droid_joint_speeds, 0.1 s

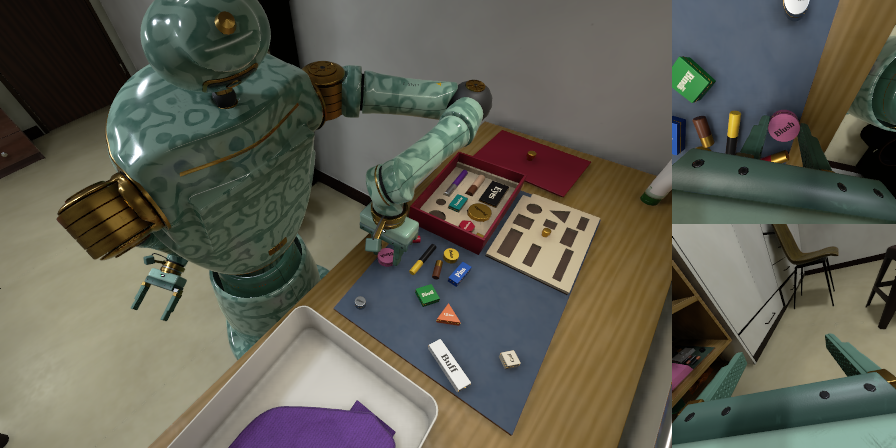R joints -34 -1 -29 39 46 121 149, -132 -323 497, 36 -89 -28, -93 -36 -4, 110. L joints 103 39 -93 133 -133 107 -26, 405 126 762, 0 0 -100, -100 -6 0, 40. Torso joints 142. Base. Camera 657 -242 1367, -50 45 -74, 74 67 -9

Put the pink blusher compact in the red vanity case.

[0.00, 0.00, 0.00, 0.00, 0.00, 0.00, 0.00, 0.00, 0.08, 0.00, 0.07, 0.02, 0.10, 0.06, -0.02, 0.69, 0.000, 0.000, 0.000, 0.00]
